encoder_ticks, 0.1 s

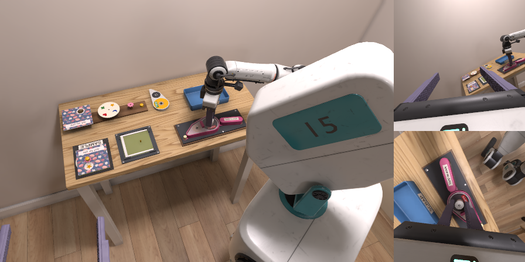R joints 89 44 -79 94 -90 101 -157, 494 -233 849, 0 0 -100, -44 90 -1, 32. L joints 10 63 67 120 -68 85 -20, 349 382 1202, 84 -53 -9, -53 -78 -33, 128. Torso joints 229. Base. Camera 89 349 1667, 39 -48 -78, -75 -67 4
3060,2550,1153,3113,1019,3194,266,32,2159,2764,2815,3416,1274,3011,1818,128,229,0,0,2048

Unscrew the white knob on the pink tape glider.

3055,2550,1160,3109,1021,3197,569,32,2159,2764,2815,3416,1274,3011,1818,128,229,0,0,2048
